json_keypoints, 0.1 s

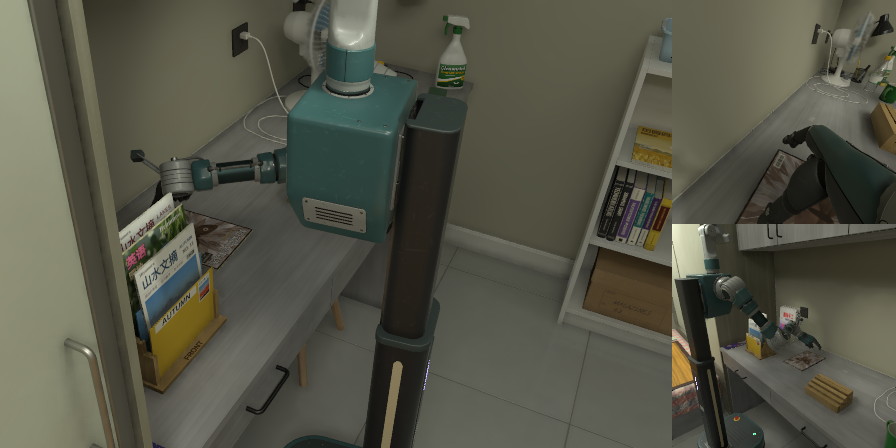R 581 -292 836, 50 -4 -87, 3 -100 6, 96, tips 15 -13 123, 24 103 125, 6 107 126, -10 40 66, -21 39 59. Base. Camera -188 965 1808, 20 -79 -58, -96 -28 6
{"arm": {"points": [521.2, -287.5, 939.6, 579.0, -234.4, 831.9, 582.4, -350.2, 839.3], "thumb": [15.3, -12.6, 122.9], "index": [23.6, 103.1, 125.2], "middle": [5.8, 106.5, 125.6], "ring": [-9.9, 40.1, 65.8], "little": [-21.1, 39.2, 59.3]}, "base": [0.0, 0.0, 0.000]}

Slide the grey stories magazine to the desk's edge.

{"arm": {"points": [525.2, -282.8, 937.0, 589.8, -229.4, 833.3, 587.4, -345.3, 837.0], "thumb": [15.7, -12.5, 123.0], "index": [23.9, 105.7, 124.3], "middle": [5.3, 106.8, 125.6], "ring": [-10.3, 40.4, 65.5], "little": [-20.8, 39.1, 59.3]}, "base": [0.0, 0.1, 0.000]}
